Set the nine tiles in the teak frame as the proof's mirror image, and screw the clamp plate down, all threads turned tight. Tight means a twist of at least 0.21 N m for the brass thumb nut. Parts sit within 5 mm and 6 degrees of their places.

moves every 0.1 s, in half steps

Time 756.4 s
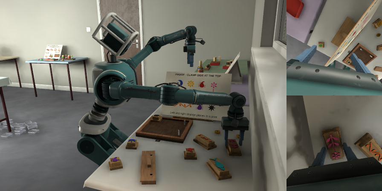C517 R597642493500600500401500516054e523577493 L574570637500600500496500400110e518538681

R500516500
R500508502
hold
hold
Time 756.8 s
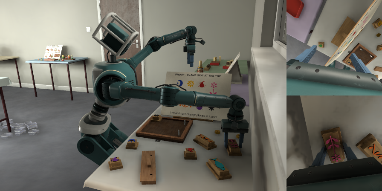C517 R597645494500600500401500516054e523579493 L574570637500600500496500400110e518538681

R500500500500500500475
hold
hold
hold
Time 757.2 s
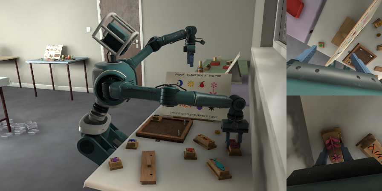C517 R597645494500600500401500516040e523579493 L574570637500600500496500400110e518538681

hold
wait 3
R500486500
R498470500
R496446504
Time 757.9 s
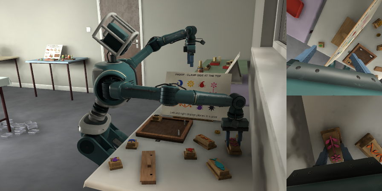C517 R597642494500600500401500516039e523577493 L574570637500600500496500400110e518538681

R490430514500504500500e488452486
R468434540500516500500e476448468
R445450566500530500500
R431472579500548500500
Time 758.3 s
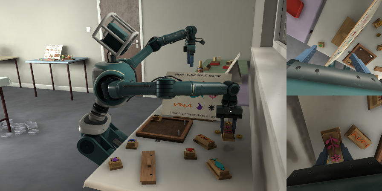C517 R591628502501600500404501528039e518567486 L574570637500600500496500400110e518538681

R427488585500562502500
R425498589502570502500
R425500591502572502500
R425500591500574500500
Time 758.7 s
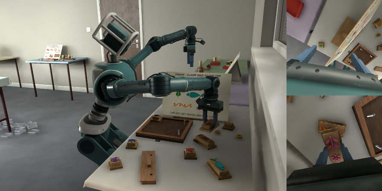C517 R575627521500600500429500571039e513563481 L574570637500600500496500400110e518538681

R425500593500574500500e500476508
R425500591500574500500
R425500591502574502500
R425502591502572502500
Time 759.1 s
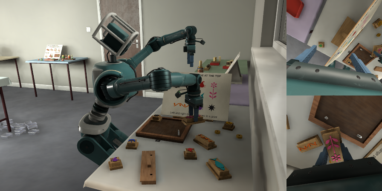C517 R559627542500600500478500597039e514558484 L574570637500600500496500400110e518538681

R425500591500572500500
R425500591500568500500
R425502589500562500500e525472556
R429510585500544502500e527476562
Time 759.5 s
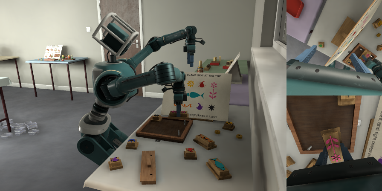C517 R542627562501600500528500596039e519553494 L574570637500600500496501400110e518538681

R435520577500526502500
R456530554502512500500
R478534528
R492526510
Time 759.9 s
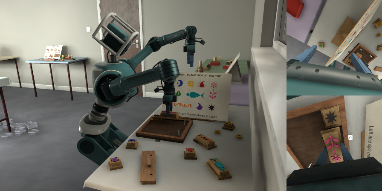C517 R532633574500600500539500592039e524553505 L574570637500600500496500400110e518538681

R498512502
hold
hold
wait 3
R504502502
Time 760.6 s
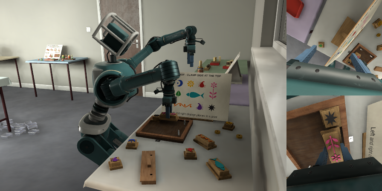C517 R532635574500600500539500592039e525554505 L574570637500600500496500400110e518538681

R508504504
R508506504
R508508504
R506510504
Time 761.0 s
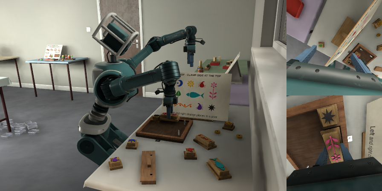C517 R534636575500600500539500592039e526555506 L574570637500600500496500400110e518538681

R502510502
R500514500
R500518500
R498516502
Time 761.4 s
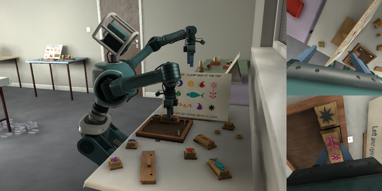C517 R534640575500600500539500592039e526556507 L574570637500600500496500400110e518538681

R496510506
R498506504
hold
hold
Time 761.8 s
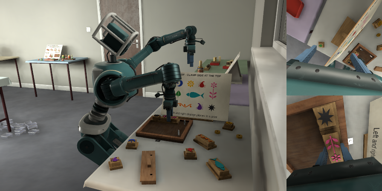C517 R534641576500600500539500592039e527557508 L574570637500600500496500400110e518538681

R502502500500500500510
R500502500500500500507
R500502500
hold
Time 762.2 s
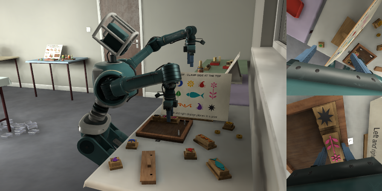C517 R534641576500600500539499592046e527557508 L574570637500600500496500400110e518538681

R500498500
R500490500
R500478500
R500468500
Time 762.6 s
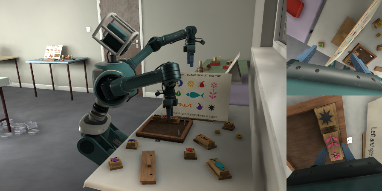C517 R534638576501600500539499592046e526556507 L574570637500600500496500400110e518538681

R500460498
R498458488
R496460474
R496466462
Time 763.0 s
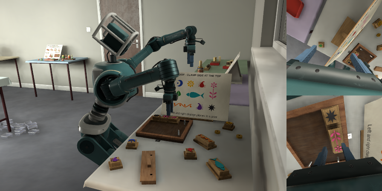C517 R533629572501600501539499592046e523552503 L574570637500600500496500400110e518538681

R494472460
R496482468
R498490480498502502500
R498498490
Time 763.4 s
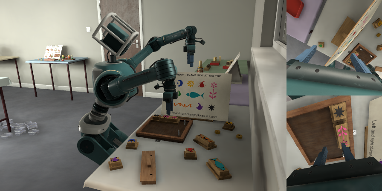C517 R532626566500600500540500592046e519550496 L574570637500600500496500400110e518538681

R500500498
R500500500
hold
hold
B496496494
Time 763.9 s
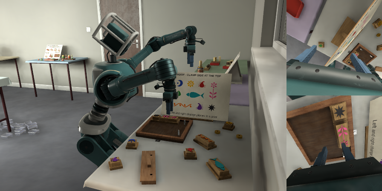C517 R532626566500600500540500592046e519550496 L574570636500600500496500400110e518538681

B490490485
B482483474
B476478465
B470473458
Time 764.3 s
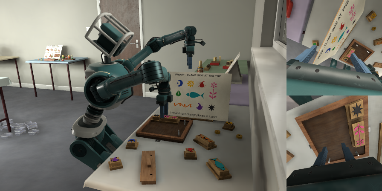C517 R521626551500600500548500588046e505550485 L569570618500600500487500401110e518538669

B467470453
B465469450
B465469449
B466470451
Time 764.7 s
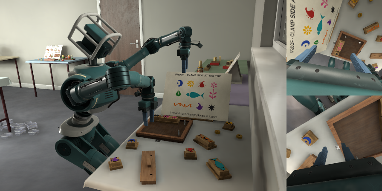C517 R498626528500600500560500580046e472550465 L555570586500600500472501404110e513538645

B469472456
B474476463
B480482471
B487488480
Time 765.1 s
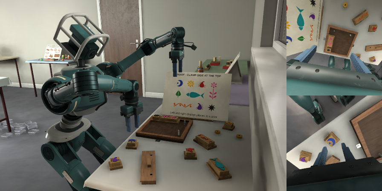C517 R479626513500600500569500573046e445550453 L543570565500600501462501408110e506538627

B494495491
hold
hold
hold
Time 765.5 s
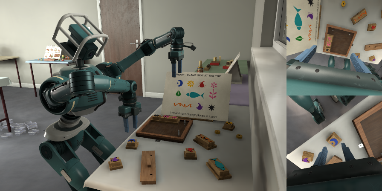C517 R478626513500600500569500572046e441550452 L542570565500600500461500408110e505538625

hold
hold
hold
R496500488500502500508
R490500474500504500500
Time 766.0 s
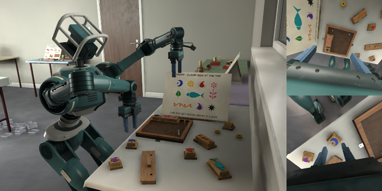C517 R478626512500600500570500572047e441550451 L542570564500600500461500408110e505538625

R480502450500514500500
R473502428500526500500
R467500412500538500500
R463502404500544500500
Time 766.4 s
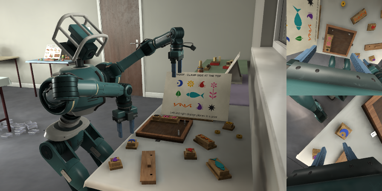C517 R472626497500600500582500558054e427552441 L542570564500600500461500408110e505538625

R463504402498546500500
R463508404498546500500e404522465
R469522414500534500500e416526475
R473534428500520502500
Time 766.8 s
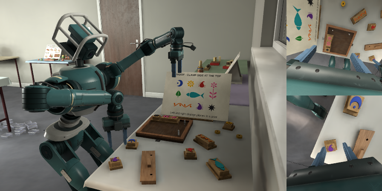C517 R464629477500600501596499529054e406558433 L542570564500600500461500408110e505538625

R482536454498510502500
R492532480
R498524494
R500512498
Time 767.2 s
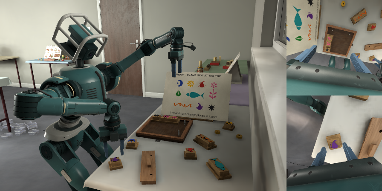C517 R462635470500600500597500525054e401562431 L542570564500600500461500408110e505538625

hold
hold
hold
hold
R500510502
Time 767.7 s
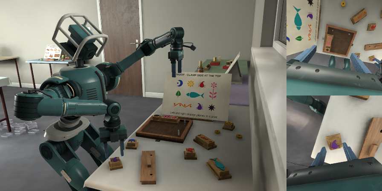C517 R462636470500600500597500525054e401563431 L542570564500600500461500408110e505538625

R498522504500498500500
R498530504
R500532502
R500526500e502518496
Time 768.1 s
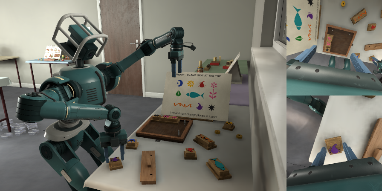C517 R461643471499600500597501526054e403564431 L542570564500600500461500408110e505538625

R500516500e500522496
R500508500e496510496
hold
hold
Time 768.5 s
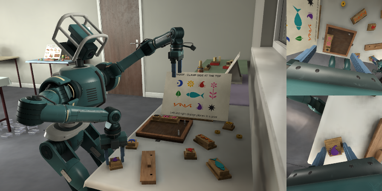C517 R461644471500600500597500526054e403567431 L542570564500600500461500408110e505538625

R500500500500500500475
hold
hold
hold
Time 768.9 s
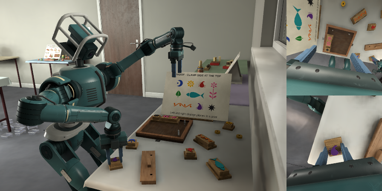C517 R461644471500600500597500526039e403567431 L542570564500600500461500408110e505538625

hold
hold
R500482500
R502460502
R508434518
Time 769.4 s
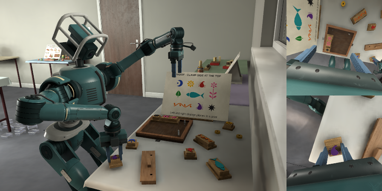C517 R462640471500600500597500526039e402566431 L542570564500600500461500408110e505538625

R514418538
R523432564e554454518
R531460580e578454527
R527482568
